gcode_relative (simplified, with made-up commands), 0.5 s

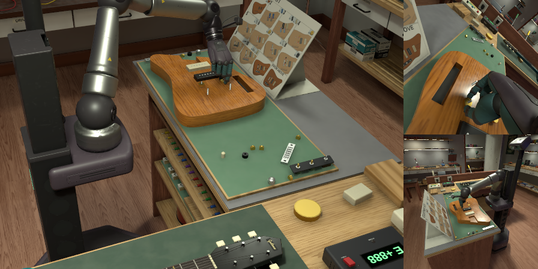R 537 116 928, 0 -2 -100, -3 -100 2, 5, tips 13 33 124, 16 62 125, 6 45 63, -10 41 57, -22 41 51. Base. Camera -184 -1321 1831, 33 74 -58, 92 -39 2

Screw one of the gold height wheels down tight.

G91 G1 X-0.3 Y-0.2 Z0.0 A0.0 B0.0 C-0.4 S0.0
M100 (thumb) 1.9 0.6 -0.2
M100 (ring) 0.3 1.4 -0.9
M100 (little) -0.5 1.3 -0.6
